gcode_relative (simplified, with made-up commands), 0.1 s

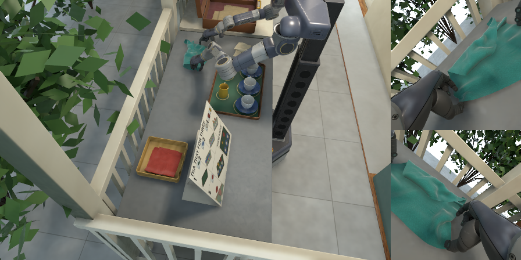R 517 -262 22, 16 0 -99, 99 -1 16, 45, tips 15 6 125, 15 89 125, 7 43 74, -10 40 66, -22 39 59. L 542 -9 14, 1 1 -100, -98 19 -1, 17, tips 16 -25 123, 16 -70 124, 7 -44 71, -10 -40 63, -21 -39 57. Base. Camera 309 1349 1270, 10 -56 -82, -98 -17 0

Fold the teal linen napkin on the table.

T1 G91 G1 X-2.9 Y-0.7 Z0.0 A0.0 B0.0 C0.0 S47.3
T2 G91 G1 X0.9 Y0.0 Z-0.2 A0.0 B0.0 C0.0 S8.9
T2 M100 (thumb) 0.2 -1.0 -0.5
T2 M100 (index) 0.2 1.0 -0.2
